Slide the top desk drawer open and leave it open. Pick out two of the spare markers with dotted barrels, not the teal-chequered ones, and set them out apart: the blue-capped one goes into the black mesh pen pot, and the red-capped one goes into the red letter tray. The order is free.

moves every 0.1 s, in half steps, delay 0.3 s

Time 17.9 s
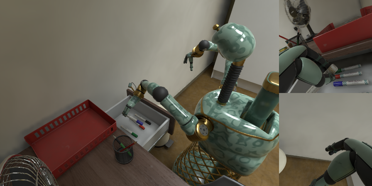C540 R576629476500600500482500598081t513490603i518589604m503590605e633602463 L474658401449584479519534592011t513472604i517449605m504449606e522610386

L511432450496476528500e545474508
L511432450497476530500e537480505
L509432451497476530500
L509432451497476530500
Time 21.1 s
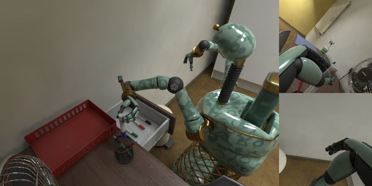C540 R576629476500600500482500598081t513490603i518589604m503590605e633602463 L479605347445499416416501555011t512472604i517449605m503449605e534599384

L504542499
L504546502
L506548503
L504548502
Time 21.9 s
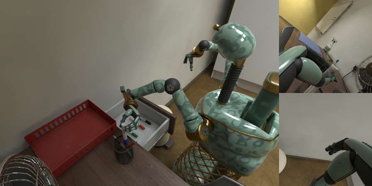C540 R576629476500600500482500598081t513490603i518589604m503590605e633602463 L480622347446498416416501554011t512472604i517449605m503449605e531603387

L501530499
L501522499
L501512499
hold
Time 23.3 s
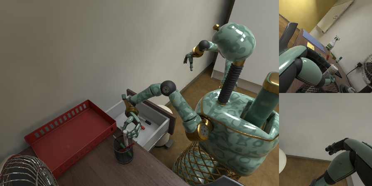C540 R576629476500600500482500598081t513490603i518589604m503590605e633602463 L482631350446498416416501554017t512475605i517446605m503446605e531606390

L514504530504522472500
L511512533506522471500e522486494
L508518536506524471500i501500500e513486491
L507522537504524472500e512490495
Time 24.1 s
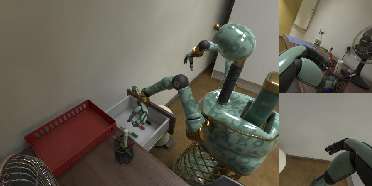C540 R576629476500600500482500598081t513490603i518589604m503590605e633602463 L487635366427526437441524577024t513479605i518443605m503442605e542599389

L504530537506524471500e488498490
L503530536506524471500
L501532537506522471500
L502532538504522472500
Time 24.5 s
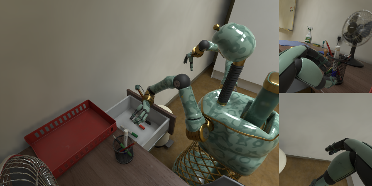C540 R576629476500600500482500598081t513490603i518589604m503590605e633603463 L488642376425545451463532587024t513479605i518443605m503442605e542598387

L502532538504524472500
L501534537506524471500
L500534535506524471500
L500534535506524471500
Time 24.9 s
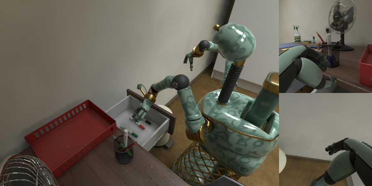C540 R576629476500600500482500598081t513490603i518589604m503590605e633603463 L488649385430563465486535593024t513479605i518443605m503442605e540598387

L500536535506524471500
L498538537506524471500
L498538537506524471500
L500538535506524471500
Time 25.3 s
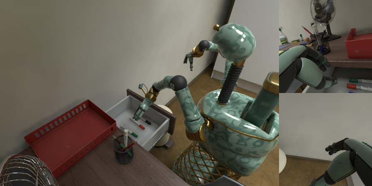C540 R576629476500600500482500598081t513490603i518589604m503590605e633603463 L489657394441578480510532594024t513479605i518443605m503442605e537599386

L500538535504524472500
L500538535504524472500
L498538534506522471500
L497540532506522471500
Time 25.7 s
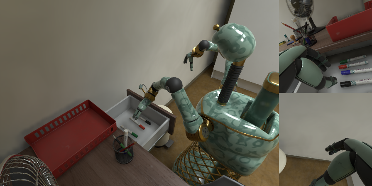C540 R576629476500600500482500598081t513490603i518589604m503590605e633603463 L489666403458590492533524591024t513479605i518443605m503442605e532602386

L497542530506524471500
L497544527507524472500
L497546524507524472500
L498546518506522473500
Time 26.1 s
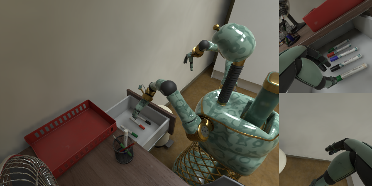C540 R576629476500600500482500598081t513490603i518589604m503590605e633603463 L489675411478598501553511584024t513479605i518443605m503442605e526607386

L497546511504520475500
L498538504504516480500
L500526500503512486500
L501512499
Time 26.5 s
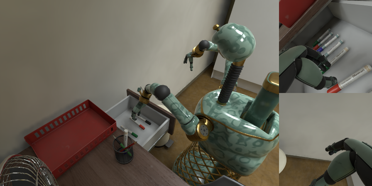C540 R576629476500600500482500598081t513490603i518589604m503590605e633603463 L489685417500600507567495574024t513479605i518443605m503442605e519613385

hold
L500500497
hold
hold
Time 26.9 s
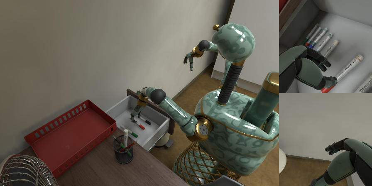C540 R576629476500600500482500598081t513490603i518589604m503590605e633603463 L489690418509599508571488569024t513479605i518443605m503442605e517615384

hold
L501516499501502499500
L501534499503502497500
L501540499
L501536499501500499500
L501530499
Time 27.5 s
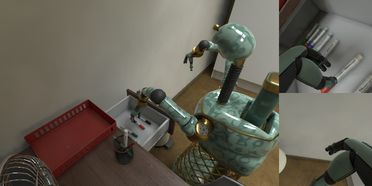C540 R576629476500600500482500598081t513490603i518589604m503590605e633603463 L489692418509599509572487568024t513479605i518443605m503442605e517617385

L500524497
L500514497
hold
hold
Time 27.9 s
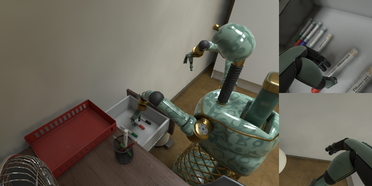C540 R576629476500600500482500598081t513490603i518589604m503590605e633603463 L489700418511599509572486568024t513479605i518443605m503442605e515621386

Lt500495500i500504500m500504500
Lt500494500i500505500m500505500
Lt500494500
Lt500494500i500505500m500505500
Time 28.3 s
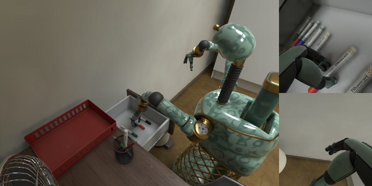C540 R576629476500600500482500598081t513490603i518589604m503590605e633603463 L489701418510599509572486568023t513478605i518443605m503443605e515621386

Lt500498500i500505500m500505500
Lt500496499i499502500m500501500
Lt501488496i499505498m500502499
Lt502481493i499509496m500504498
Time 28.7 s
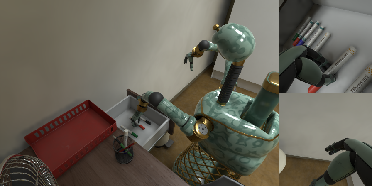C540 R576629476500600500482500598081t513490603i518589604m503590605e633603463 L489701418510599509572486568014t513474605i518448606m503448606e515621386

L501498499t502480492i499512495m501506497
L501482499t502481493i499513495m501508497
L500464497
L497444494497502503500e510470491
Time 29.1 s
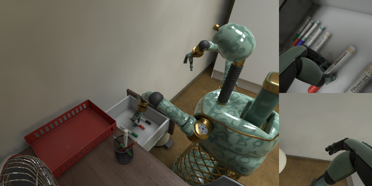C540 R576629476500600500482500598081t513490603i518589604m503590605e633603463 L489701418510599509572486568011t513471604i517448605m503448606e515621386

L492426491496506504500e515460487
L480412483495508507500
L470404476495506507500
L462404470493506507500
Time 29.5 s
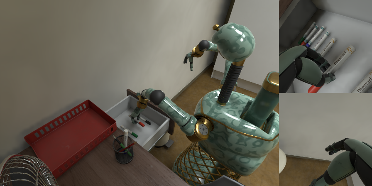C540 R576629476500600500482500598081t513490603i518589604m503590605e633602463 L488689417509599508573488567011t513471604i517448605m504448606e518614384

L456408464493508507500
L452410462493508507500
L449410462493508507500
L448414461494508508500
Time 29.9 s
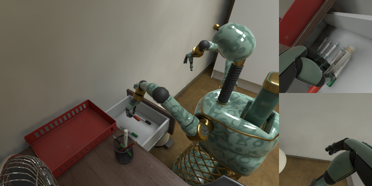C540 R576629476500600500482500598081t513490603i518589604m503590605e633602463 L480668411504600503577495563011t513471604i517448605m504448606e519606375

L447418456492508510500
L440424452492508510500
L434434449492510510500
L429448443494510511500
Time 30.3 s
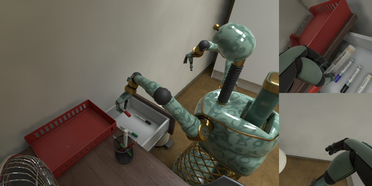C540 R576629476500600500482500598081t513490603i518589604m503590605e633602463 L468649402499600498581502558011t513471604i517448605m504448606e520603370

L425460438495510513500t501482493m500507496
L420476435494512511500
L420494435495512510500
L426516443497510511500
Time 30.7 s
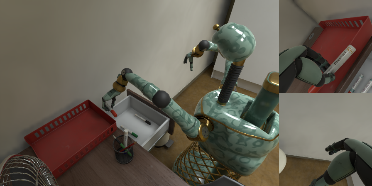C540 R576629476500600500482500598081t513490603i518589604m503590605e633603463 L452637390492599494585510552011t513471604i517448605m504448606e517605366

L437538452497510511500
L456560467497510508500
L477574483497508506500
L495570494498504504500
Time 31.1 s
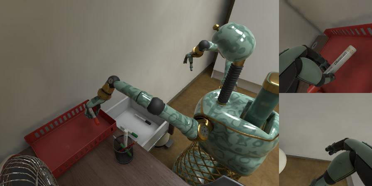C540 R576629476500600500482500598081t513490603i518589604m503590605e633603463 L435639377485598492588517545011t513471604i517448605m503448605e511611362

L503558500
L506542500
L504528499
L504512499t500482493i501513495e498504510
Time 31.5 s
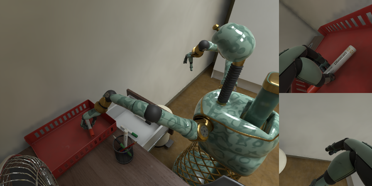C540 R576629476500600500482500598081t513490603i518589604m503590605e633603463 L432654375481598491589521542011t513471604i517448605m503448605e509614357

Le499500511
L504498502
hold
Lt501486496i499509498m500506498
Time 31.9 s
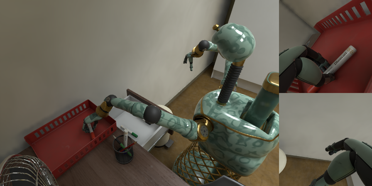C540 R576629476500600500482500598081t513490603i518589604m503590605e633603463 L432658375481598491589521542011t512471604i518448605m503448605e509614357

Lt501495499i499503499m500502499
L504496499t500501500i500499500m500499500
Lt500502500i500497500m500498500
L504492499t500503500i500496500m500497500
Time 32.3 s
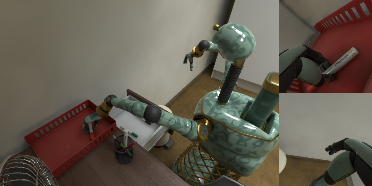C540 R576629476500600500482500598081t513490603i518589604m503590605e633602463 L432658375481598491589520542012t511472605i519449605m503447605e509614357

L504474499t500504500i500496500m500496500
L507452499t501512500i500489500m500488500
L514426498t501513500i500488500m500488500
L523408495i499490500m500491500
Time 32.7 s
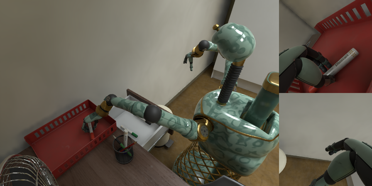C540 R576629476500600500482500598081t513490603i518589604m503590605e633602463 L432655375482598491589520542019t511476605i519445605m503444605e509614357

L537404493
L550410492t501503500
L561420490
L564432490
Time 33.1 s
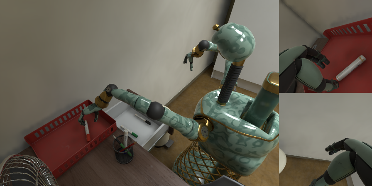C540 R576629476500600500482500598081t513490603i518589604m503590605e633602463 L436637374481598491589520541042t512488605i518433605m503433605e513608357

L551450491
L537470493
L519486497
hold
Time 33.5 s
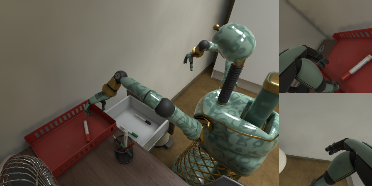C540 R576629476500600500482500598081t513490603i518589604m503590605e633602463 L448622372481598491589521541044t513489605i518433605m503433605e520600352

hold
hold
L504500499
hold
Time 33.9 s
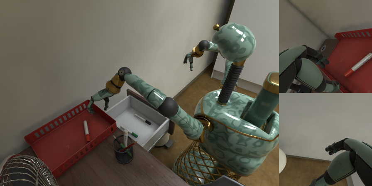C540 R576629476500600500482500598081t513490603i518589604m503590605e633603463 L450620372481598491589521541044t513489605i518433605m503433605e522599351

hold
hold
hold
hold
hold
